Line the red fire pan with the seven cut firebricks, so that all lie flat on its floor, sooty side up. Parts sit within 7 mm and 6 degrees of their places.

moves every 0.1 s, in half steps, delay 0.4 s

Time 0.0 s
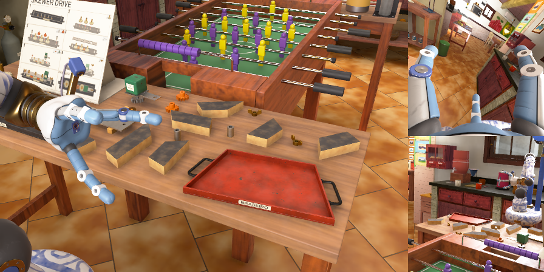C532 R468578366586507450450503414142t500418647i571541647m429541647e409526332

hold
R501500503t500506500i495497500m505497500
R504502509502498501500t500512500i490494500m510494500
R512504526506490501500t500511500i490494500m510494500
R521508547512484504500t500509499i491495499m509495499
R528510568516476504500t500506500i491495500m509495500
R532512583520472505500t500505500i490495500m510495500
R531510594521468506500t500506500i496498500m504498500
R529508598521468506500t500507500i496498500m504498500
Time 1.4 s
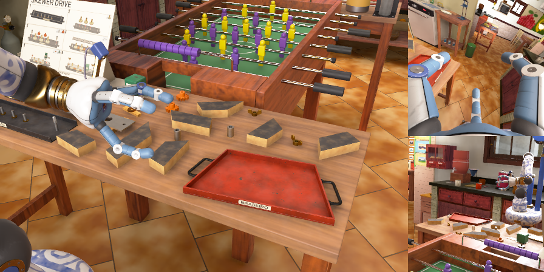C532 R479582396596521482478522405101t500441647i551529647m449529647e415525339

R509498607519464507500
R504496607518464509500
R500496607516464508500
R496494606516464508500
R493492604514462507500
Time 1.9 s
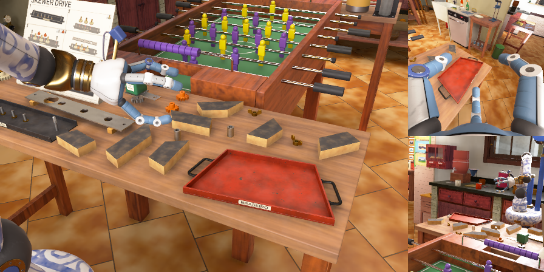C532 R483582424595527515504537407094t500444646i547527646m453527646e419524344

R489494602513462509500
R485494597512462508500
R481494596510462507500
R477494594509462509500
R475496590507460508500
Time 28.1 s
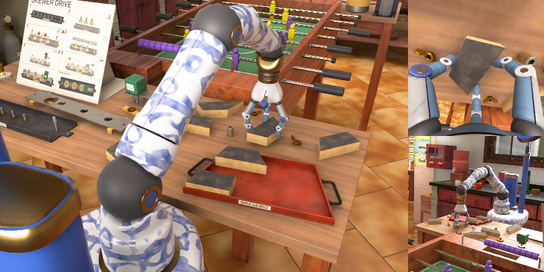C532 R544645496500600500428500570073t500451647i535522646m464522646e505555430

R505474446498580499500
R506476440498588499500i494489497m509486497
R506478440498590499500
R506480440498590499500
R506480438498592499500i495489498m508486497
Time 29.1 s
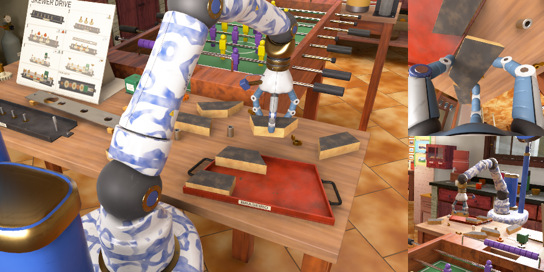C532 R547630474500600500537500593073t500450647i535521646m463521646e494539416

R508496439498590499500
R510498440500590500500
R508500439498592499500
R508502439498590499500
R508506439498590499500
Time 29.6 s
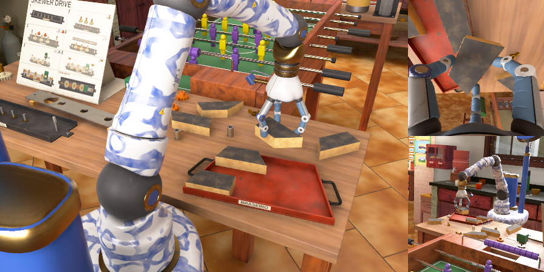C532 R549628458500600500593500536073t500450647i536520646m463521646e490534410

R510508440498592499500
R508512439498592499500
R508514439498590499500
R510514440498590499500
R509516442498590499500
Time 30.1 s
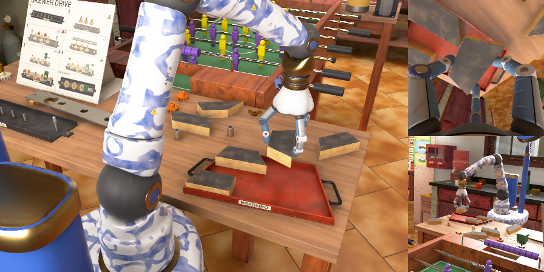C532 R551629442500600500590500455073t500450647i536520646m464521646e487532405

R509518442498592499500
R507518441498590499500
R508516448498580499500
R506514456498568499500
R503510472500546500500
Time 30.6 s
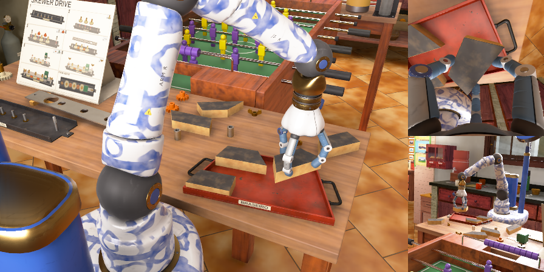C532 R554634426500600500528500404073t500450647i536520646m464521646e487531404

R501504485500524500500
hold
hold
R500498500
hold
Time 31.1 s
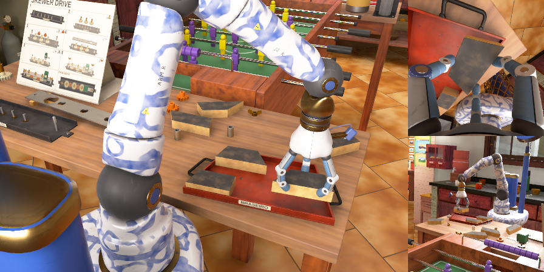C532 R556638415499600500469500405073t500450647i536520646m464521646e488532405

R500500500501500498500
R500508496502500496500
R499518493504500496500
R499524493504500496500
R500526496
R500524500
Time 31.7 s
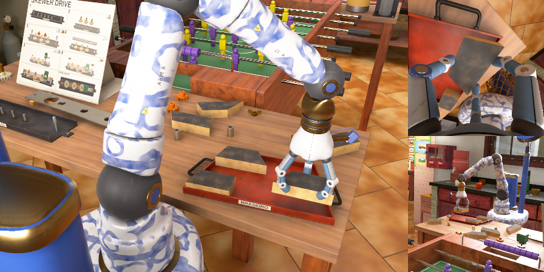C532 R556638415500600500467500406073t500450647i536520646m464521646e488532404

R500522500
R502518496
R504514491
R504512493
R502508496
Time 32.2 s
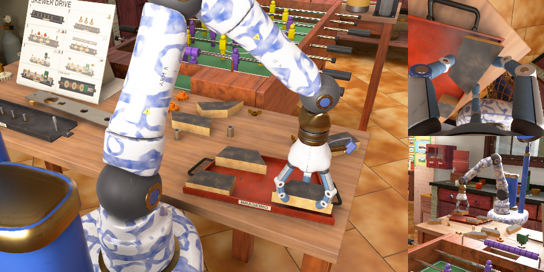C532 R556645414502600502467503406073t500450647i536520646m464521646e490533406

R500504500
hold
hold
hold
R500500500t500509499i498495499m504494499
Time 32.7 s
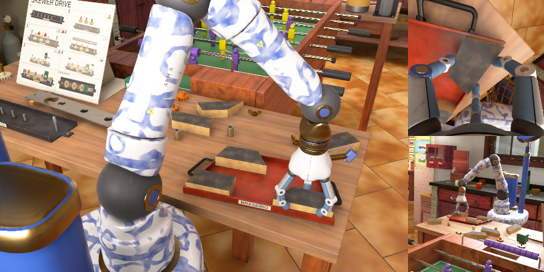C532 R557649412502600502467503406073t500450647i536520646m464521646e493534407

Rt500501500i499500500m500500501
Rt500499500i501500500m499500500
Rt500499500i502501500m498501500
Rt500499500i503501500m498501500
Rt500498500i503501500m497501500
Rt500492500i511506500m488506500
hold
R500494500t500497500
R500484500t500502500m497502500
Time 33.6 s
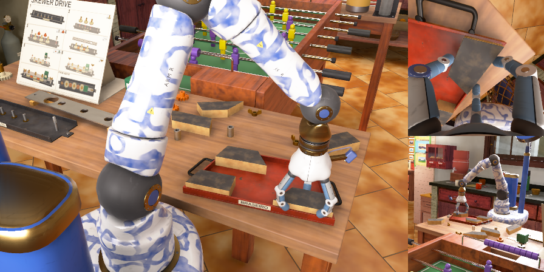C532 R557649412502600502467503406078t500447647i538522646m462523647e493534407

R499472502t500504500
R496466504
R486468520
R473472540
R454476564497502501500
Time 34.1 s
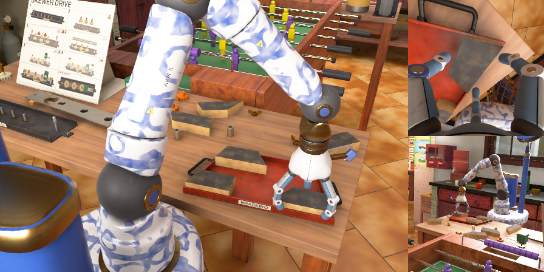C532 R557647412503600502467503406098t500441647i548527646m451528647e491533406

R440476584
R430476595499502502500
R428478598499502502500
R429480601
R428480603500504500500
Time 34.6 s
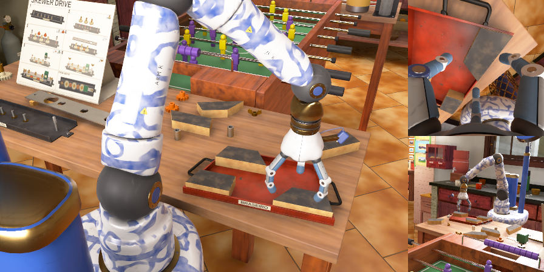C532 R549639423502600502466502406096t500444647i548527646m451529647e482530404

R430484599
R427488600501504503500
R428492603
R428494603501502503500
R429500601
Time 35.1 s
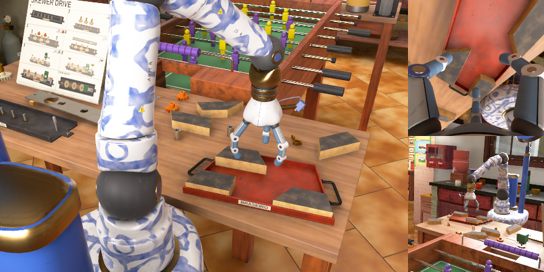C532 R530633449502600501464501407096t500444647i548527646m451529647e473529406

R427504600500502500500
R427508600500504500500
R429512601e461542563
R429516601501504503500e444554571
R432518596e435564571
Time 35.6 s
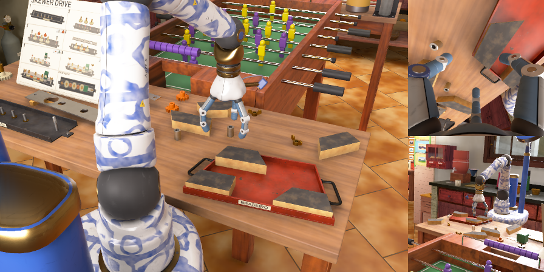C532 R511632475501600500462501407096t500444647i548527646m451529647e466535418

R437516585502502501500e448560559
R451516567e465550543
R473518540i500501501e479534528
R491524518
R498522504
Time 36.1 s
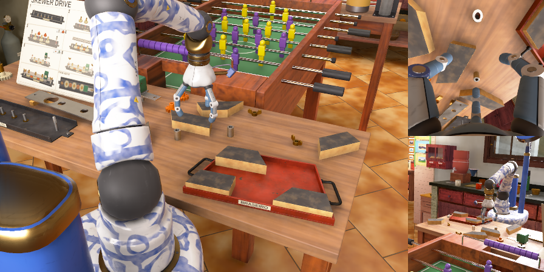C532 R492636501500600499460499408096t500444647i548527646m451529647e453549436

R500514500
R501508498
hold
hold
R500498500
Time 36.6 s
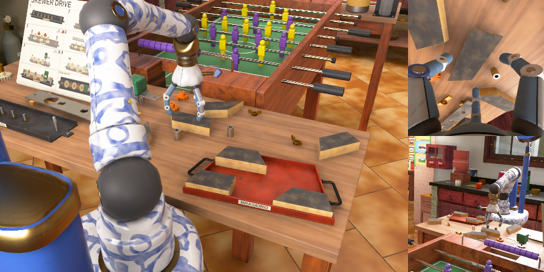C532 R486641509500600500459500409097t500444647i548528647m451529647e450554440

hold
hold
R500516500
R497530501
R497534501500498500500
R498528499t500502500i498499500m502499500
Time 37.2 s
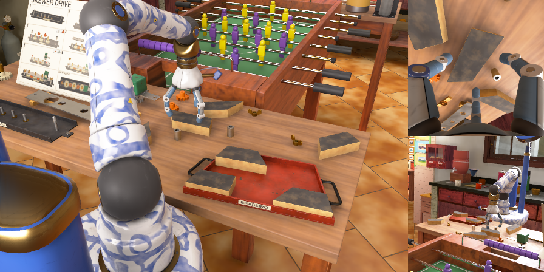C532 R486642508500600500459500409097t500444647i548528647m451529647e450554440

R498522499t500508500i494496500m507496500
R498516499t500511500i490494500m510494500
R500508500t500509500i490494500m510494500
Rt500499500i494496500
Rt500504499i495496499m505496499
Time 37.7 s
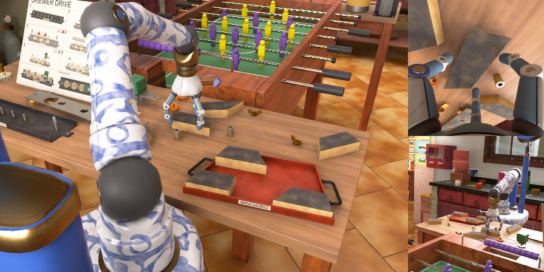C532 R486649509500600500460500408092t500446647i546527647m453527647e450557442

R500502500t500511498i489492498m511493498
Rt500517497i485489496m514491497
Rm513490497
Rt500520497i484486496m514488497
Ri485486496m512488497
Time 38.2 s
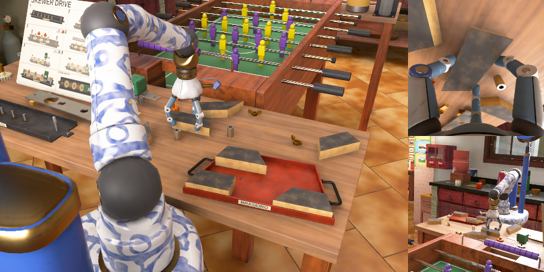C532 R486650509500600500460500408077t500451647i539524647m462523646e450557442

R500498500t500518497i486486496m512487496
R500494500
R500486500i487485496
R500466500i488484496m511487496
R503450499
R504440496m510486497
R513440488
